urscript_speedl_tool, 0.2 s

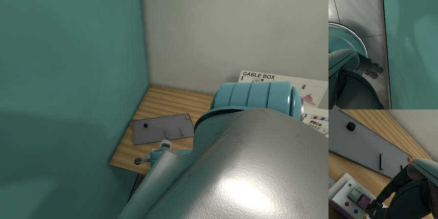R 0 637 282, 0 100 0, 25 0 97, 4, tips 15 34 124, 15 60 126, 7 44 64. L -284 716 -185, -38 24 89, -12 -97 21, 96, tips 15 12 123, 21 -106 124, 4 -106 125. Base. Head -58 48. Camera 695, 0 74 67, 100 0 0

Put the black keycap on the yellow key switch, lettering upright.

speedl(in_tool([0.003, 0.009, 0.019, 0.00, -0.01, 0.09]), a=5) # right
rq_move(255) # right
set_thumb([0.000, 0.000, 0.000]) # right
set_index([0.000, 0.000, 0.000]) # right
set_middle([0.000, 0.000, 0.000]) # right
speedl(in_tool([0.000, 0.000, 0.000, 0.00, 0.00, 0.00]), a=5) # left
rq_move(0) # left
set_thumb([0.000, 0.000, 0.000]) # left
set_index([0.000, 0.000, 0.000]) # left
set_middle([0.000, 0.000, 0.000]) # left
set_base([0.000, 0.000, 0.00])
set_head([0.00, 0.00])
